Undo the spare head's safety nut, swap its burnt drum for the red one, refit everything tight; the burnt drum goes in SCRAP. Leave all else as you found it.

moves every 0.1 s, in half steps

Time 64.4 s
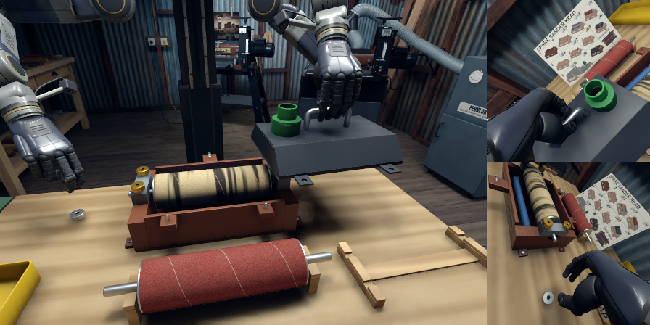C529 R409573361499600500578501438028t515525624i524568626m506568626r490540566l479539559e341494431 L544542376500600500499500600000t515458624i521445625m504452625r487450622l473450609e575534458

R519466498500544500500e508418468 L601496516e509498553
R521470497500542500500e510438469 L597500516r500502499l501501499e505498546
R525472497499542498500e506488484 L597506516m500504498e503498540
R525472497499544498500 L594514515r501503499l500499500e499502536
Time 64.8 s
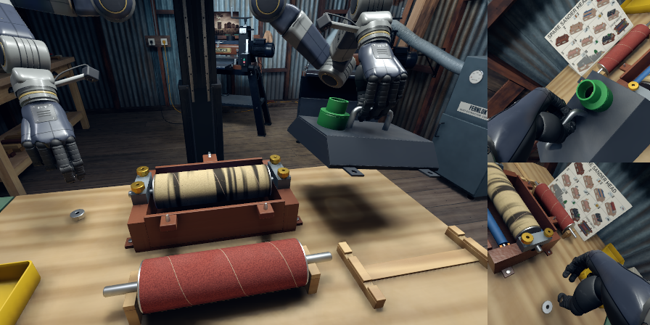C529 R414567360499600501555501416028t515525624i524568626m506568626r490540566l479539559e342483425 L566544379500600500499500600000t515457623i521446624m504452625r487450622l473451608e576535469

R526472495500546500500 L579534515r501504498e490510531
R531474490500550500500 L560556512t499487495e480522529
R534476489498550501500 L536584506e465536525
R539478489497550499500 L517602503e454544521
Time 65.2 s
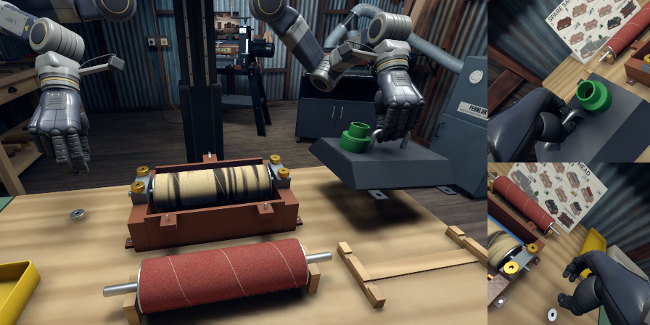C529 R421561358499600500521500402028t515525624i524568626m506568626r490540566l479539559e344495420 L578560381499600500499500600000t515457623i521446624m503453625r487451621l473450609e571540476

R543480489499550498500 L503594503e455540518
R546484490500550500500 L497574503e466530511
R550486489501550502500 L496548502
R553488487501550502500e589522405 L497528503t499488495
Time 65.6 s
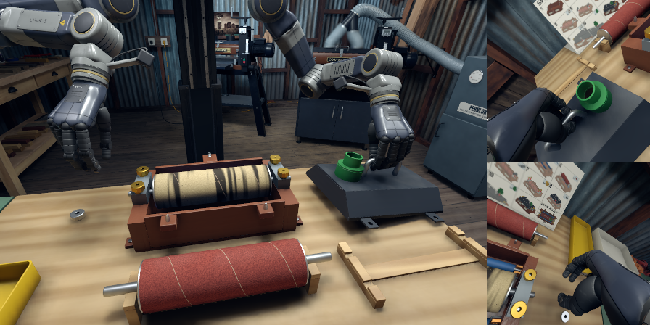C529 R432557355500600500483500401028t515525624i524568626m506568626r490540566l479539559e357503401 L578576381500600500499500600000t515457623i521446624m503453625r487451621l473450609e562547479

R552494490500546500500e589518420 L498516501
R548502494500540500500e584518438 L499518503t499491496i500505498m501503498r500502499
R541510499500534500500 L499510503t500497499i500502500m500501500r500501500
R536516501500530500500 L497500503t500501500i500499500m500499500r500498501l500499500
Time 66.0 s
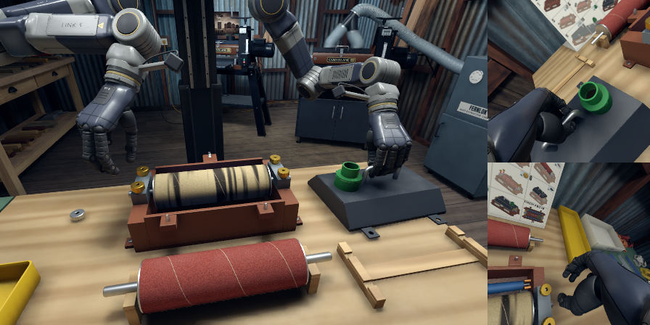C529 R443559353500600501455500411028t515525624i524568626m506568626r490540566l479539559e375507387 L578580381500600500499500600000t515458623i521445625m503453625r487451621l473449609e560548479

R528522505498526501500 Lt500502500i500499500m500497500r500496500l500498500
R522524505498520501500 Lt499503500i500498499m500496500r500495500l500496500
R513520505500514500500 Lt499503500i500497500m500496500r500495500l500495500
R508514503500508500500 L496492502t500513500i500487500m500485500r500485500l500485500
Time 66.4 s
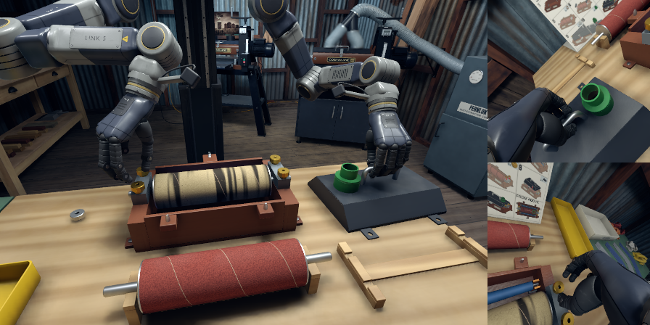C529 R448563354499600500443500418028t515525624i524568626m506568626r490540566l479539559e385512384 L578579381500600500499500600004t515462624i521441625m503447625r487445621l473445609e560548479

R503506503500504500500 L496476502t500519500i500480500m499478500r500487500l499485501
L499456503t500514500i500486500m501479499r500490500l499490501
L499448503i500497500m501491500r500492500l500491500
L498452501i500504500m501499500
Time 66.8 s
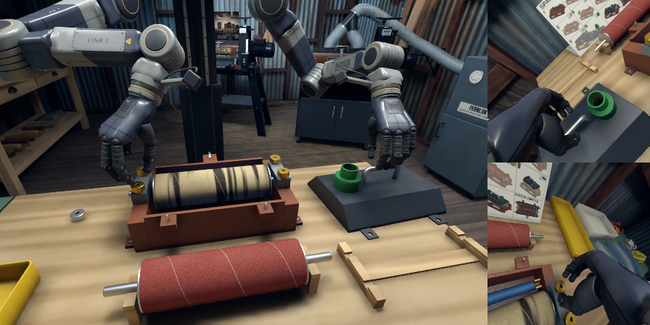C529 R448564354499600500442500418028t515525624i524568626m506568626r490540566l479539559e387513383 L578570381500600500499500600037t515478624i521426625m504426625r487431621l472429609e563546478

L498472501
Lm500502500
hold
L499498503
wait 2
R496498502 L496498502
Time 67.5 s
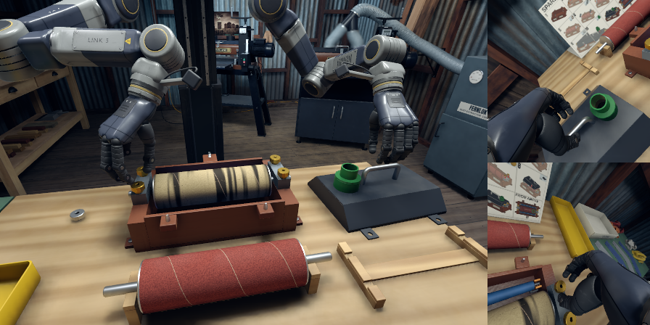C529 R448564354499600500442500418028t515525624i524568626m506568626r490540566l479539559e387513383 L578568381500600500499500600035t515478624i521429625m504429625r487429621l472426609e565545478

L496500502
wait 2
R498500501
hold
Lt500500501i500498501
Lt500508502i501490502m500494501r500505498l500501500
